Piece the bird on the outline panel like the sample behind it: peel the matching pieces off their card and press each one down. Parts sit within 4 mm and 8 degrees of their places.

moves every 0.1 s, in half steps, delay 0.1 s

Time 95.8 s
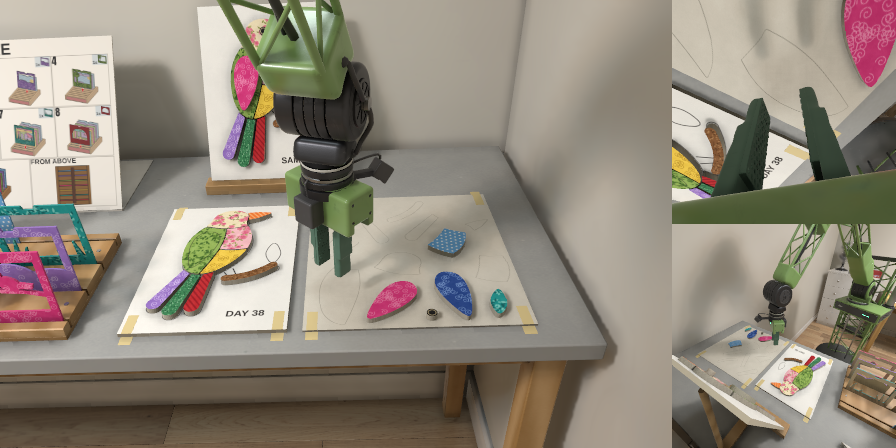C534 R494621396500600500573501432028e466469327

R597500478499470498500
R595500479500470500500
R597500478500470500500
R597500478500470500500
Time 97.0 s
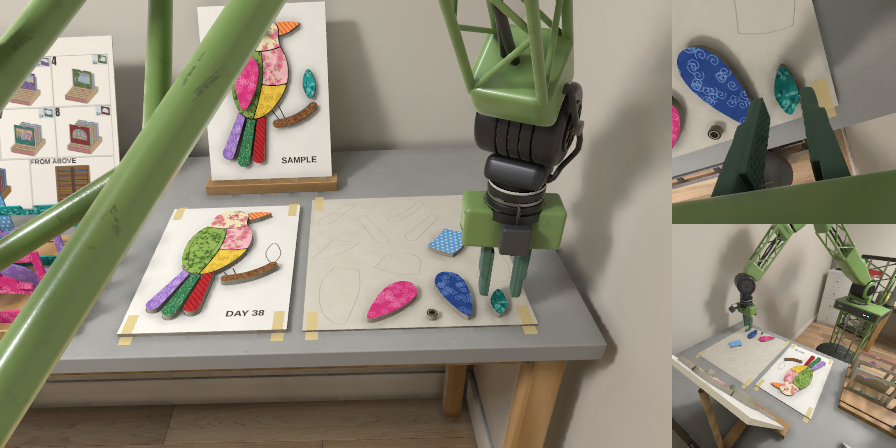C534 R545625384500600500599500488028e499479317

hold
R501512502
R503524501500498500500
R503528501
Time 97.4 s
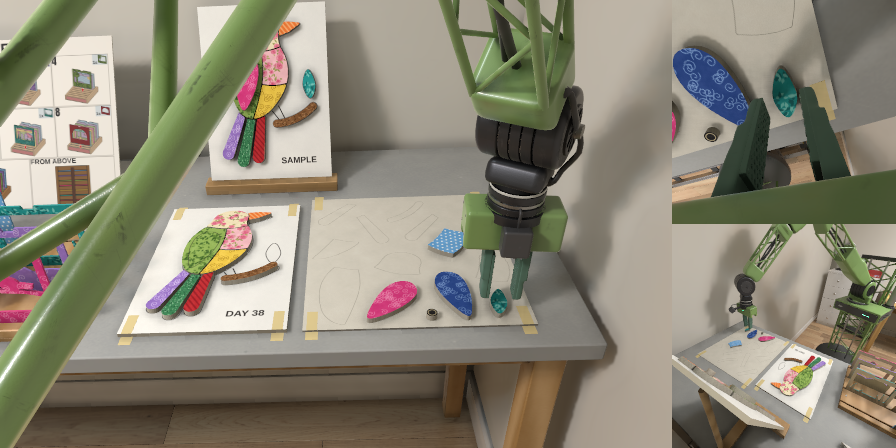C534 R545626384500600500599500488028e500479318

R500520500
R498512501
hold
hold
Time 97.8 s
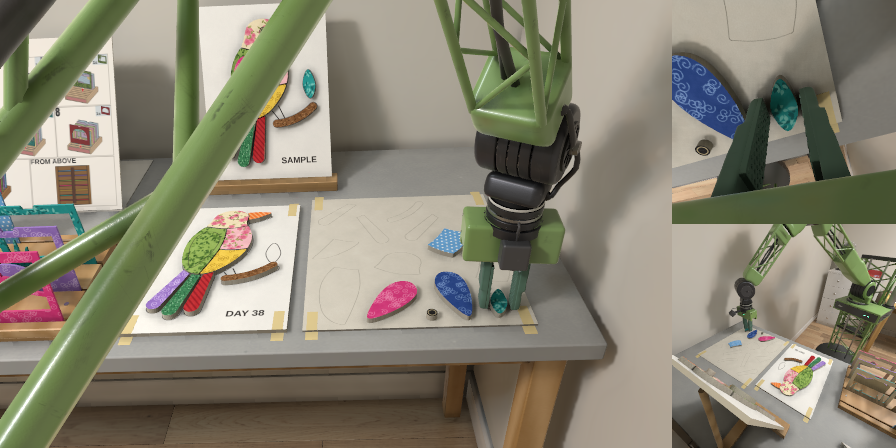C534 R545630384500600500599500489028e501482319

R500500500500500500487
R500502500
hold
hold
hold
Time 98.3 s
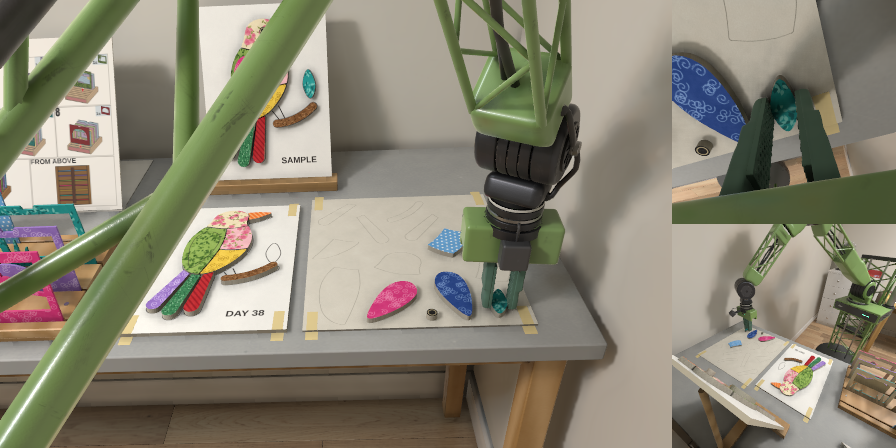C534 R546630384499600500599500489021e501482319

R500500500500500500493
R500500500500500500504
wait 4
R500496500
R498492501
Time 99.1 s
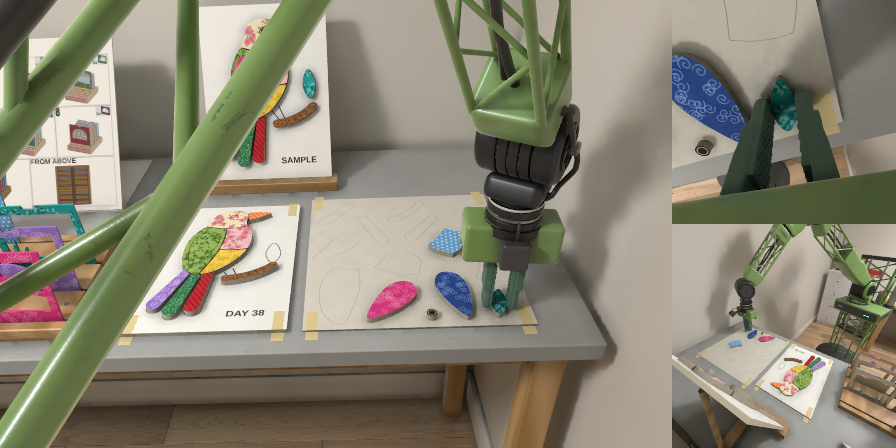C534 R545630384499600500599501489021e501482319

R489484505
R474478511500498500500
R452474521500494500500
R432476528500492500500
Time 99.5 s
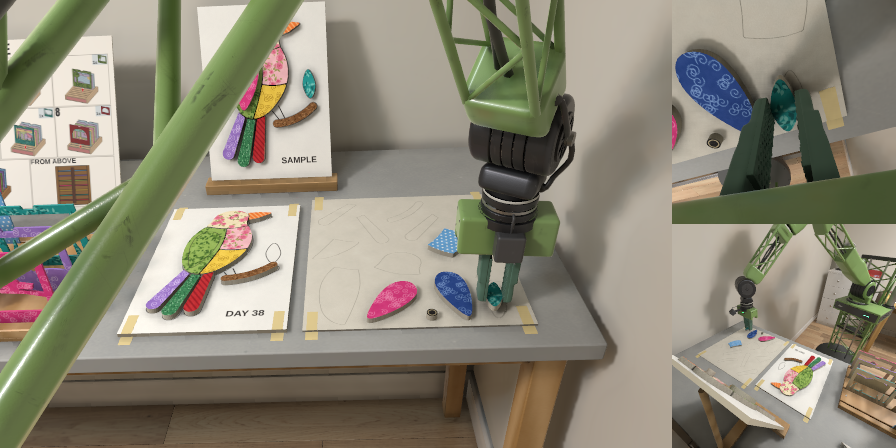C534 R543627386499600500599500489021e499480319

R414478537499492498500
R403482541500492500500
R398492544500490500500
R400498543500490500500
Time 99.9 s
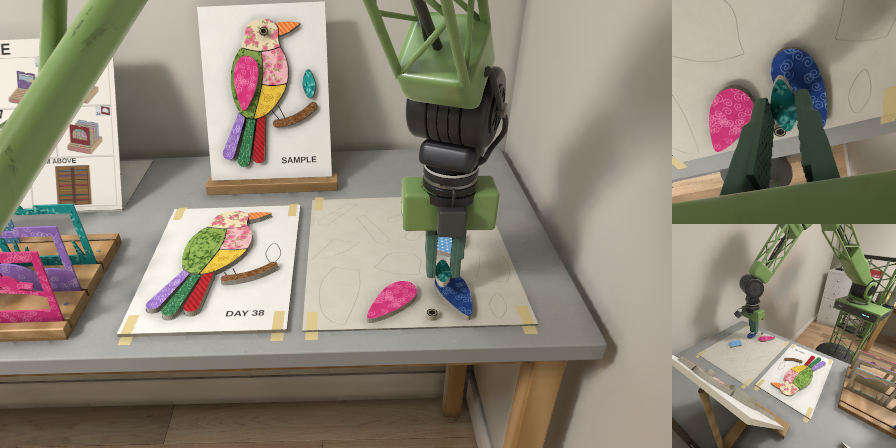C534 R525622393500600500600500496021e486476323

R397500543500492500500
R397498543501492502500
R397498543501492502500
R400502543500492500500
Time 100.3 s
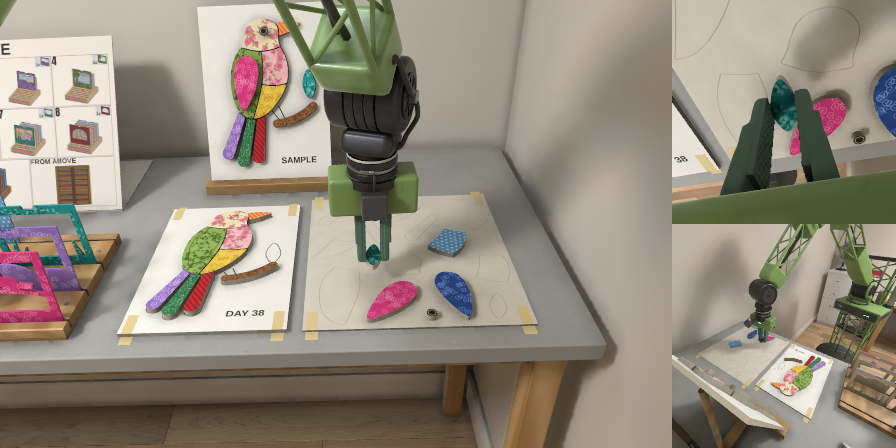C534 R503622402500600500600500502021e472475329

R400506543500492500500
R401508542500492500500
R413512538501490502500
R427516531501490502500
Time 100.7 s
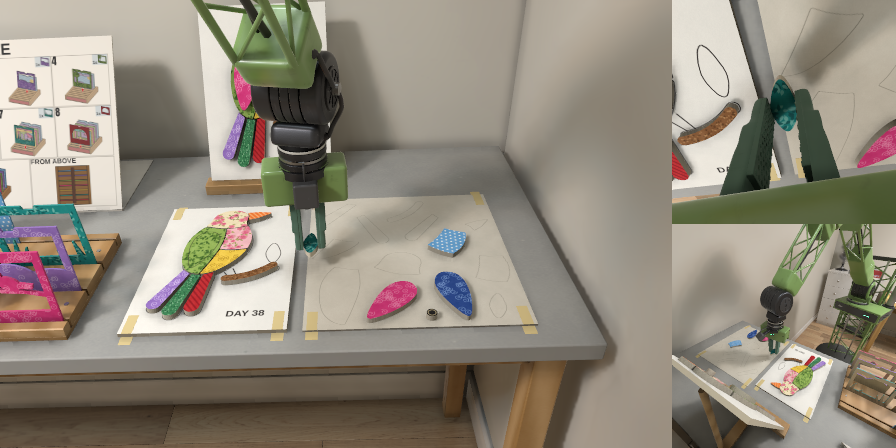C534 R480623412501600500600500508021e458476335

R450516522500494500500
R468512513500496500500
R485506507
R497502502
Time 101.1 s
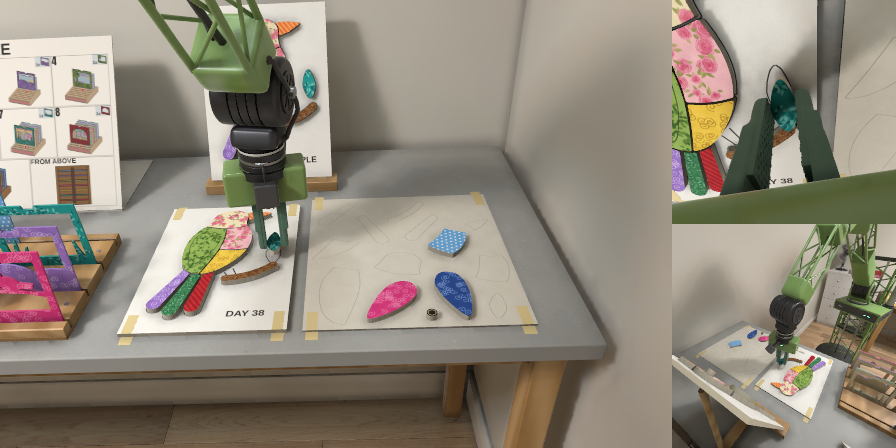C534 R468626417500600500599500514021e450479339

hold
hold
R500504500
R500508500500498500500
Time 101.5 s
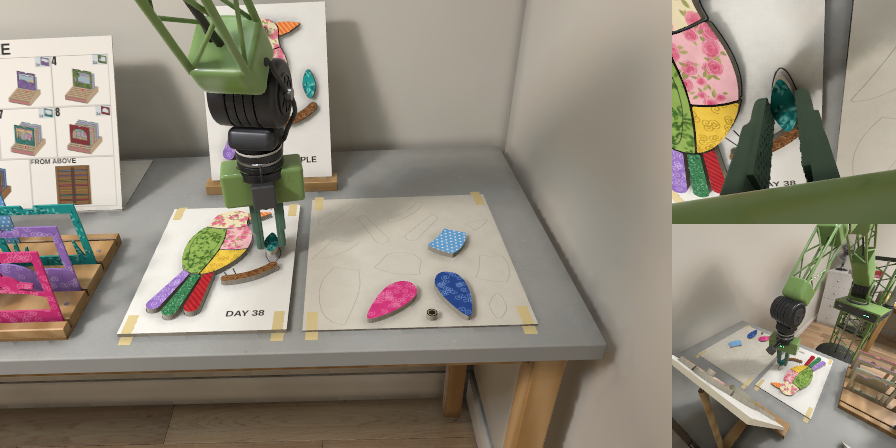C534 R468626417500600500599500514021e450479339

R500512500
R500514500
R500512500
R500508500
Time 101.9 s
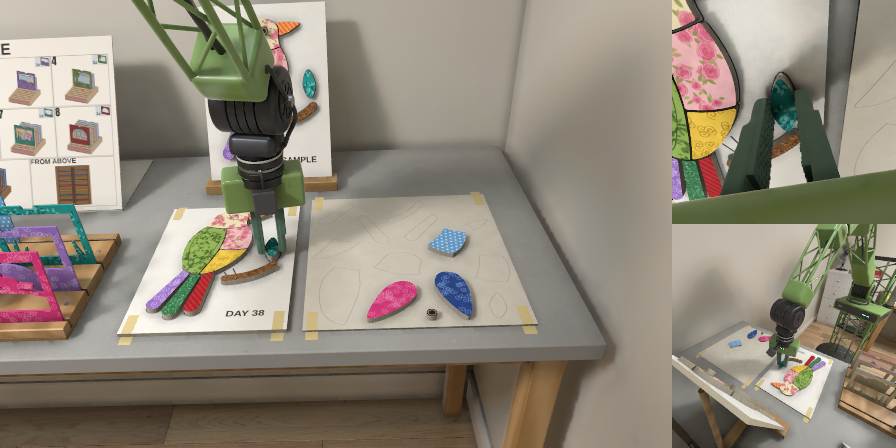C534 R468629417500600500599500515021e450481340

hold
R500502500500500500510
R500502500500500500505
hold
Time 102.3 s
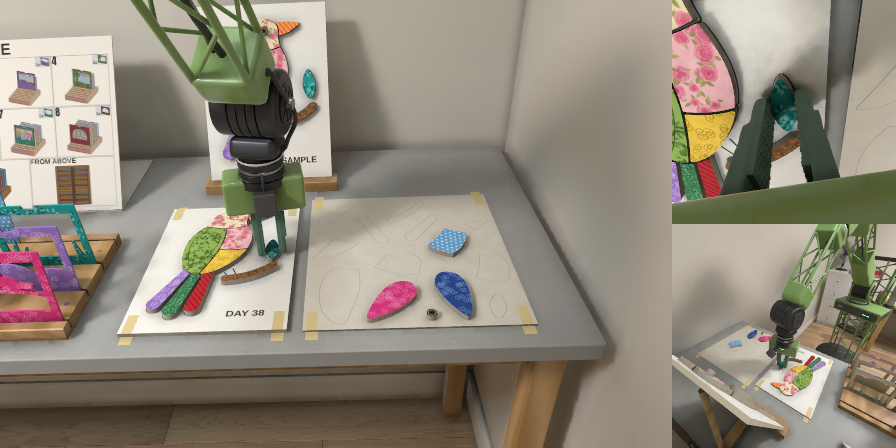C534 R468629417500600500599500515023e451481341

hold
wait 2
R500490500
R500482500
hold
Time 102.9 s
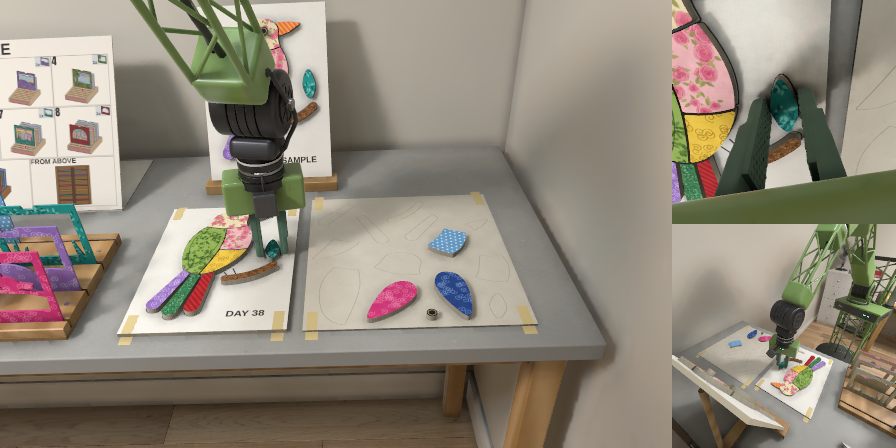C534 R468628417500600500599500515026e450480340

hold
R500500500500500500475
hold
hold
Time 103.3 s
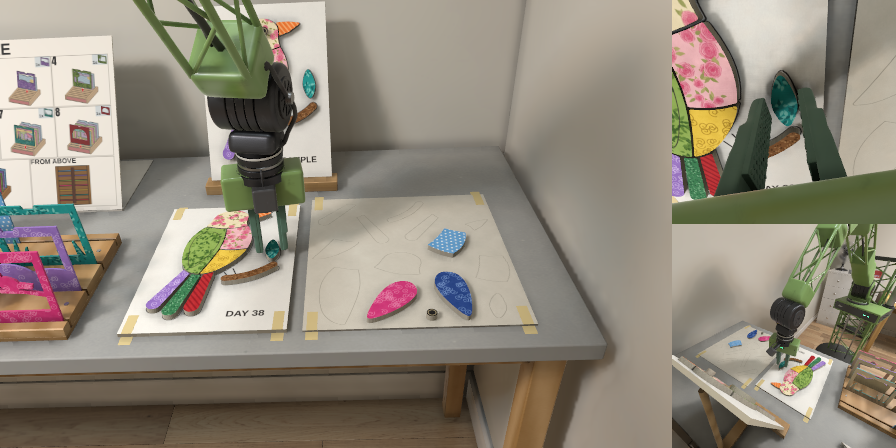C534 R468627417500600500599500515026e450480340

hold
hold
hold
hold
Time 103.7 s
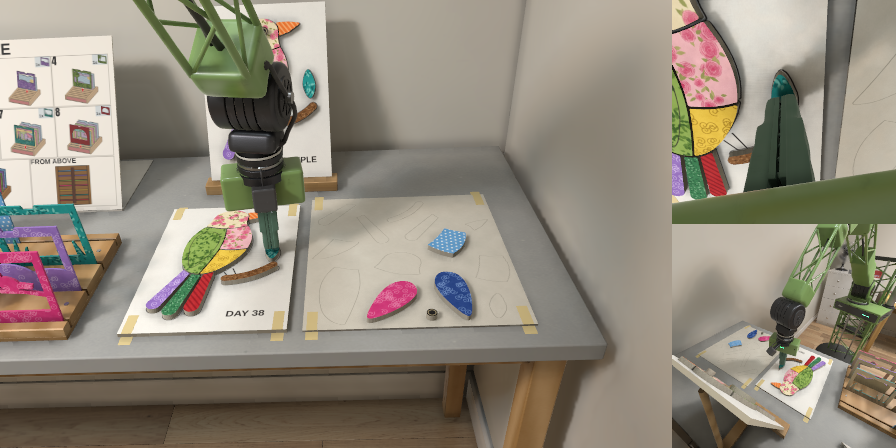C534 R468627417500600500599500515000e450480340

R500506500
R500514500
R500516500
R500512500
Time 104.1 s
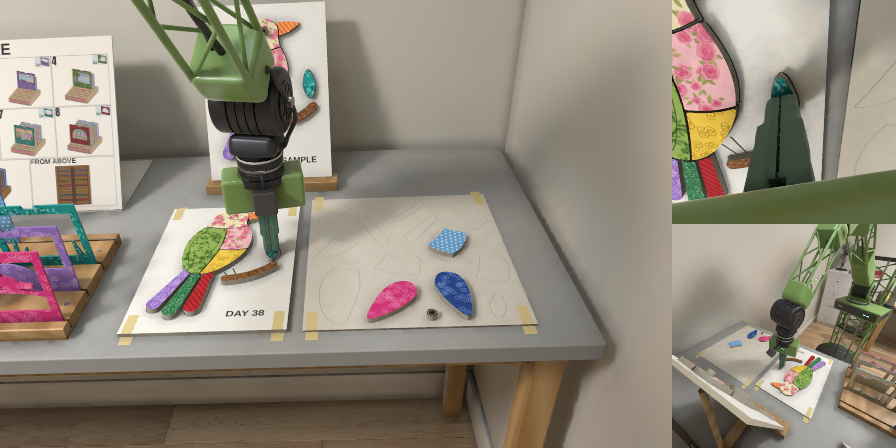C534 R468629417500600500599500515000e450481340

R500510500
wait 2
R500502500
R502494499500502500500
R509484495500506500500
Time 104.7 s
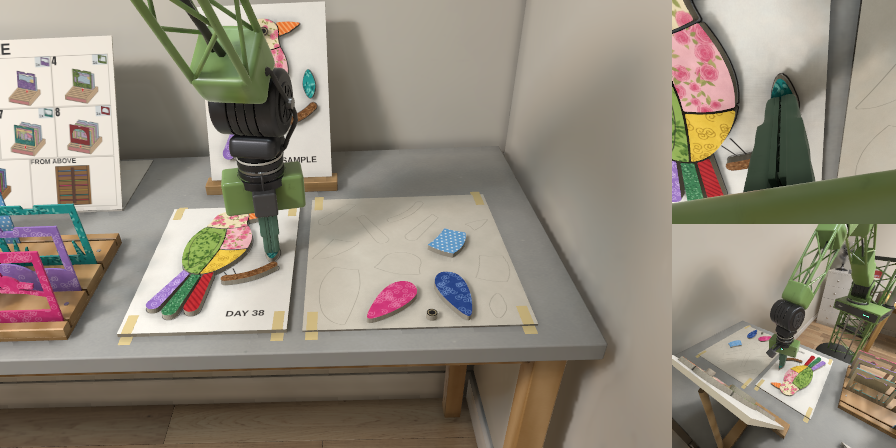C534 R468629417500600500599500515000e450481340

R517478489500512500500
R532472480500522500500
R545470470500532500522
R557474462500534500500
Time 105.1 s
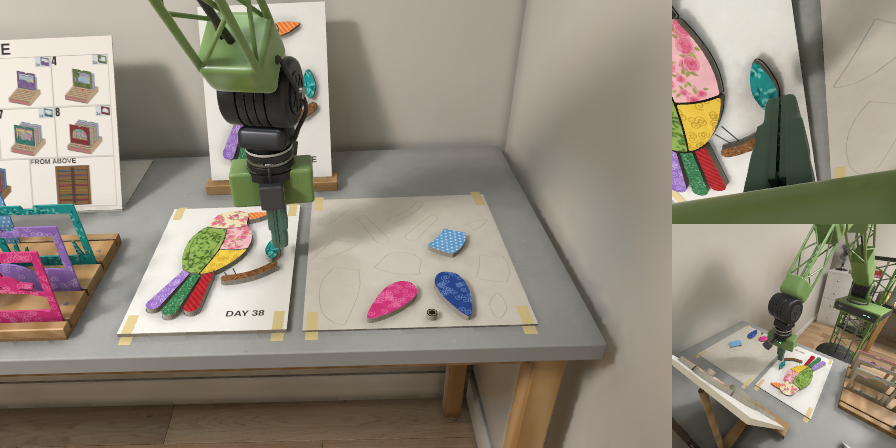C534 R473624414500600500600500502000e453477337

R564482458500534500540
R567490456500536500531
R567494456500536500522
R567502456498534501500
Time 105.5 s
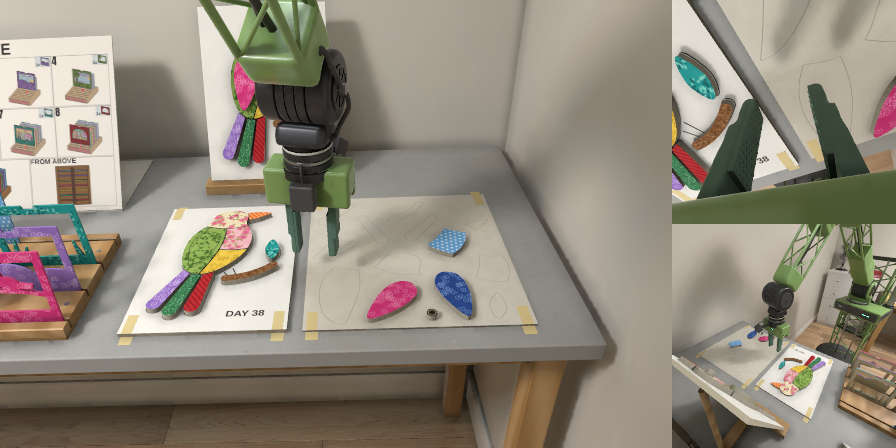C534 R489620404500600501596500472049e463471330

R567500456498534501500
R567498456500534500500
R565500457500534500500
R558506461499534498500
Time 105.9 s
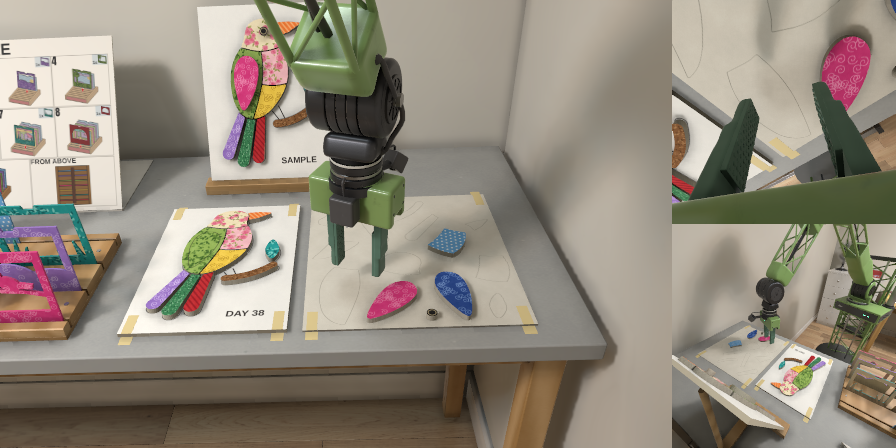C534 R502620395500600500587501451049e471470326

R549514469499534498500
R533514477500528500500
R521512485500522500500
hold
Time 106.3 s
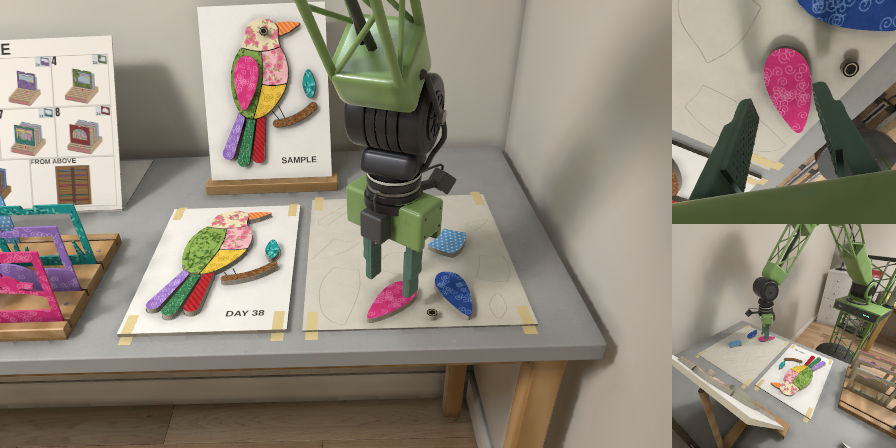C534 R511623389500600500573500432049e478470323

R502502499
R500500500500500500500
hold
R500502500
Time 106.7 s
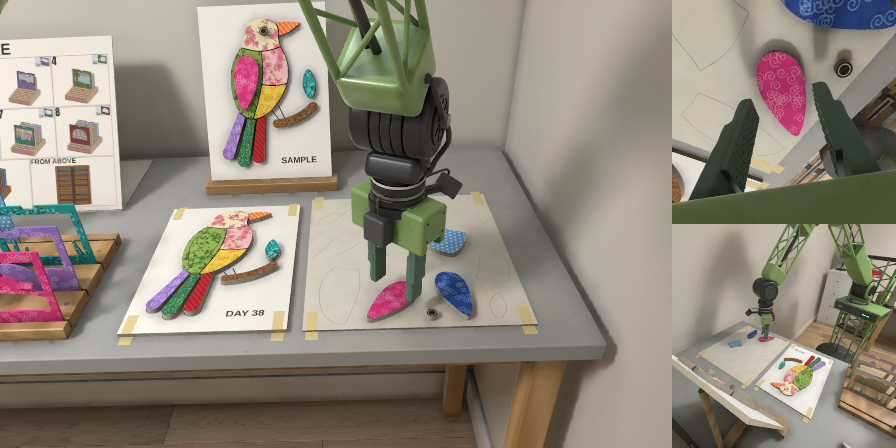C534 R512624388500600500571500430049e479471323

R500512500
R500524500
R500526500
R500520500
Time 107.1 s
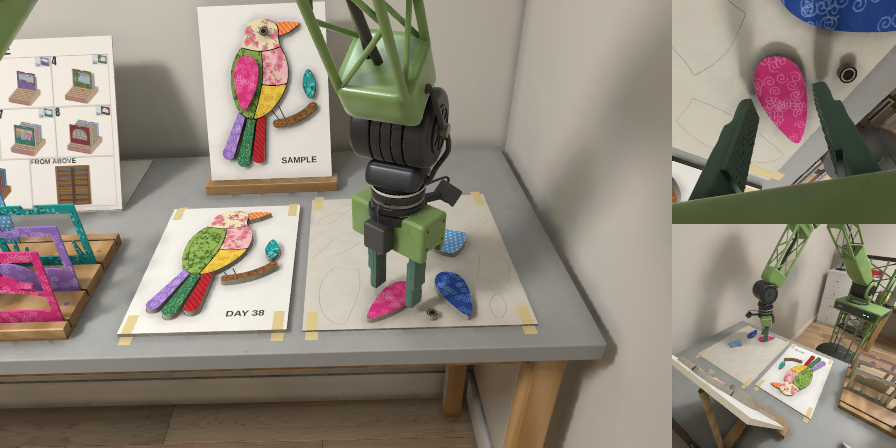C534 R512627388500600500571500430049e480473324

R500512500
R500506500
hold
R500500500500500500486
